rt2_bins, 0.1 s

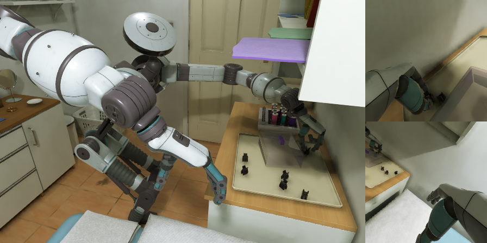R 473 -684 289, 0 0 -100, 100 0 0, 119, tips 21 -14 152, 30 130 154, 6 130 155. L 947 -13 43, -1 -1 -100, -97 24 0, 11, tips 21 -36 153, 23 -81 155, 8 -55 93. Base. Camera 551 -1133 701, -18 87 -45, 98 20 0

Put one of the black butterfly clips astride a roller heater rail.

0 128 128 128 128 128 128 0 128 128 128 128 128 128 128 128 128 128 128 128 128 127 128 245 128 126 128 129 130 128 128 128 128 128 128 128
